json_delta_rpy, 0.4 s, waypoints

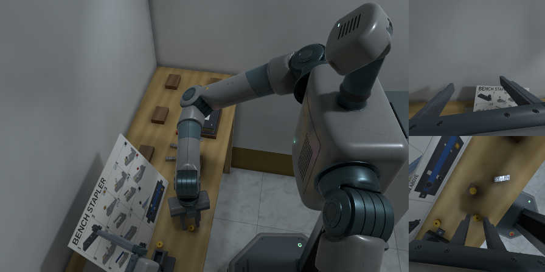R 437 -4 37, 0 0 -100, -97 -25 0, 36. L 641 282 386, 82 -49 -30, -35 -83 43, 128. Base. Camera 369 611 1203, 2 -66 -75, -100 -2 -1

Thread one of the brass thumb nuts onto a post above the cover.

{"right": {"position": {"x": -0.4, "y": 0.5, "z": -21.9}, "rotation": {"roll": 0.1, "pitch": -0.1, "yaw": 0.0}}, "left": {"position": {"x": 0.0, "y": -0.4, "z": 0.1}, "rotation": {"roll": 0.1, "pitch": 0.0, "yaw": 0.0}}, "base": {"forward": 0.2, "left": 0.0, "turn_left": 0.0}}
